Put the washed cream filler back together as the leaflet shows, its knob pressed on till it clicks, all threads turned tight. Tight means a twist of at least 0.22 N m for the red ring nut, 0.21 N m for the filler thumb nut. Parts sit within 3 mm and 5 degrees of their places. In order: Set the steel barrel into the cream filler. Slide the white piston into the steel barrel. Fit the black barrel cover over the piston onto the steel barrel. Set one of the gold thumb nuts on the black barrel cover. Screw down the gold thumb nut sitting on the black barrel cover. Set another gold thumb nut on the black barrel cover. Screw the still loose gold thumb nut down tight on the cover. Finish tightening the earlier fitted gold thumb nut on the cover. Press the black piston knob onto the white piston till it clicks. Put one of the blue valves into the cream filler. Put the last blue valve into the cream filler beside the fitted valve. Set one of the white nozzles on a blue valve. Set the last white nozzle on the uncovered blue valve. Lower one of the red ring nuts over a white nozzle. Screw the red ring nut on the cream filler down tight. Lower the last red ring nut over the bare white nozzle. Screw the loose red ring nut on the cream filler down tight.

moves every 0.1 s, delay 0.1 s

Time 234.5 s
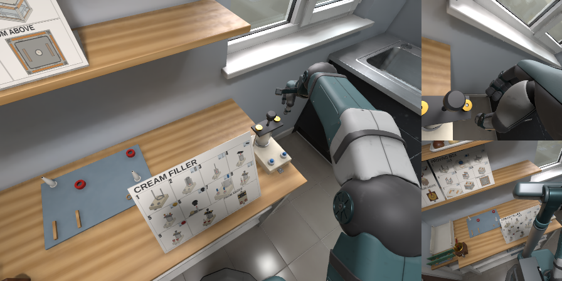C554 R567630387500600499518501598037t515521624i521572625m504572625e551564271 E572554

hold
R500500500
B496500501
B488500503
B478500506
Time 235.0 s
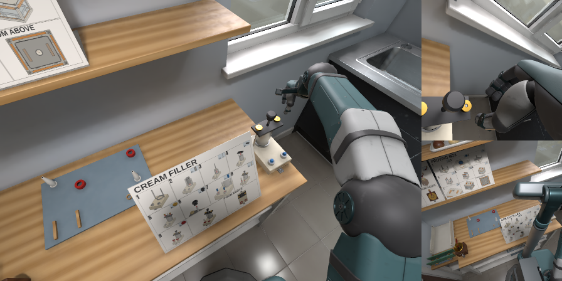C554 R567630387500600500518500598037t515521624i521572625m504572625e550564271 E572554

B469500509
B461500511
B454499512
B447499514
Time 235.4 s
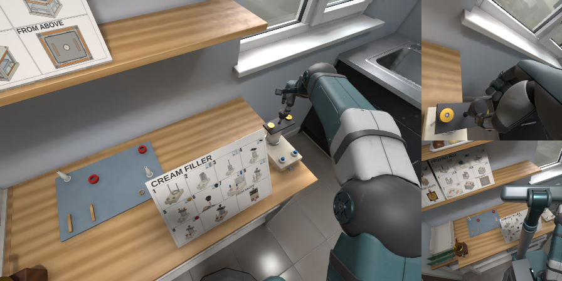C554 R567630387500600500517500598037t515521624i521572625m504572625e547564270 E572554

B440499515
B435499516
B431499518
B429499518
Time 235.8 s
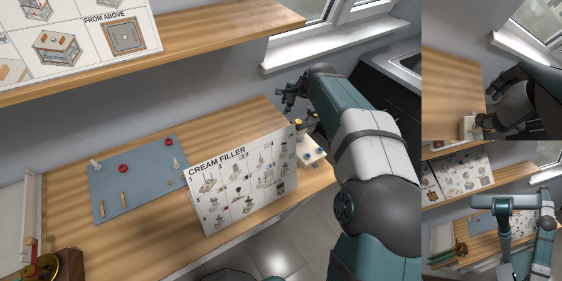C554 R567630387500600500517500598037t515521624i521572625m504572625e550564271 E572554

B427499519
B427499519
B427499519
B429499519
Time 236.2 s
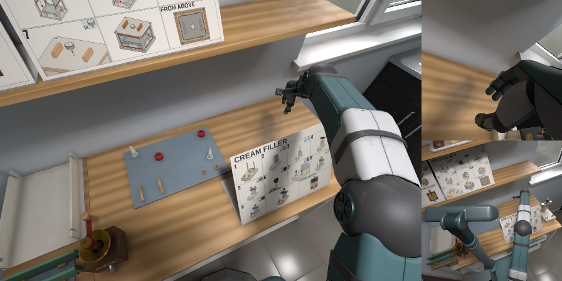C554 R567630387500600500517500598037t515521624i521572625m504572625e551564271 E572554

B432499518
B436499517
B442499515
B448499513
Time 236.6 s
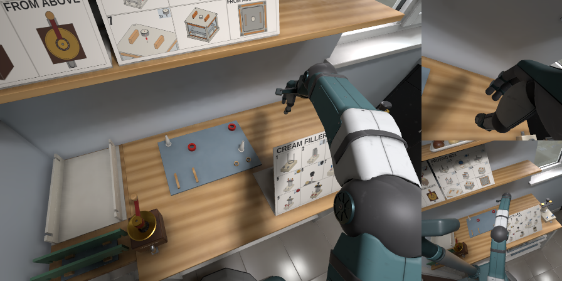C554 R567630387500600500518500598037t515521624i521572625m504572625e548564271 E572554

B454499511
B462499509
B471500507
B480500504
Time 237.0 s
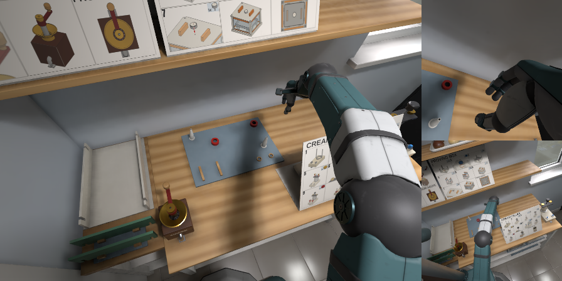C554 R567630387500600500518500598037t515521624i521572625m504572625e551564271 E572554

B489500502
hold
hold
hold
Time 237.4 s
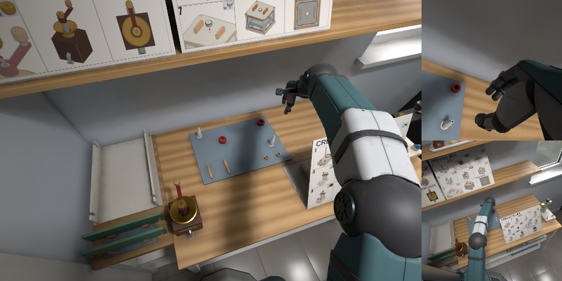C554 R567630387500600500518500598037t515521624i521572625m504572625e551564271 E572554

R500514500
R500529499
R501545500
R501553500
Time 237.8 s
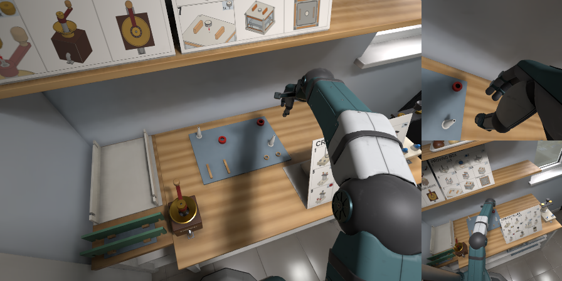C554 R567635387500600500518500598037t515521624i521572625m504572625e551565272 E572554

R500557499
R500555499
R501545500
R501532500
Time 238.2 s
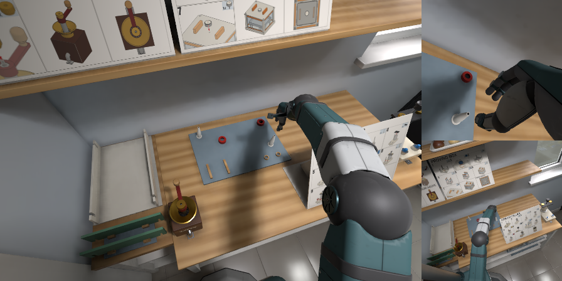C554 R567658387500600500518500598037t515521624i521572625m504572625e552572277 E572554

R501517499
R500506499
hold
hold
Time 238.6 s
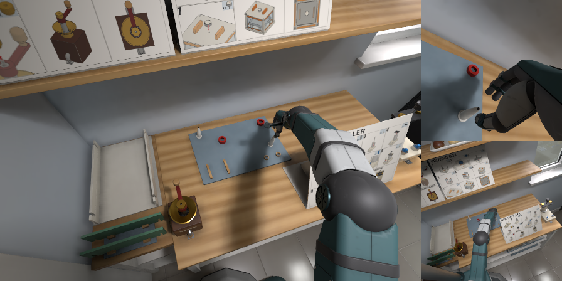C554 R567667387500600500518500598037t515521624i521572625m504572625e552576279 E572554

hold
hold
R500499499
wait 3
R502509502t500501500i500499500m500499500
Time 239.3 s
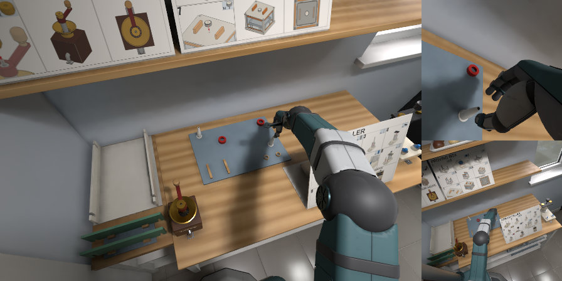C554 R567666386500600500518500598037t515521624i521572625m504572625e552576279 E572554

R503518504500500500500t501505499i500496499m500498499
R503524504t500501500i500499500m500499500
R502523502t500504500i500497500m500499500
R500522500t500501501m500498501
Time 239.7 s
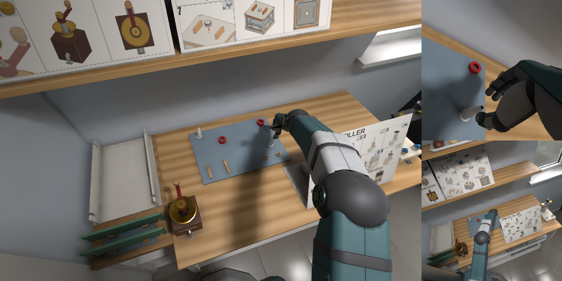C554 R568672388500600500518500598032t515523624i521570625m504571625e553580281 E572554

R500522499t500502500i500499500m500499500
R500521500t500499500
R500521500t500501500m500499500
R500519500t500500501
